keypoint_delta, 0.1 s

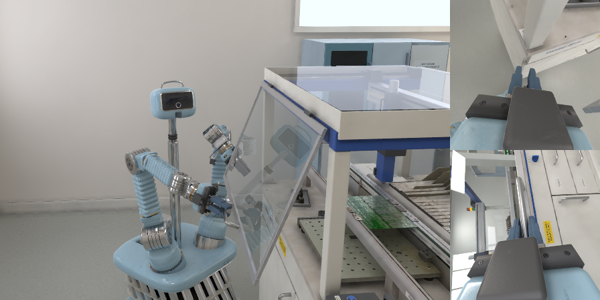R 2 617 1400, 74 19 -64, -27 96 -3, 18. L 91 647 1880, 65 70 -29, -42 0 -91, 16. Camera 1506, 0 28 96, 100 0 0

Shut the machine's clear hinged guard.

R546521505498515500508479501 L501500500499500499499500499
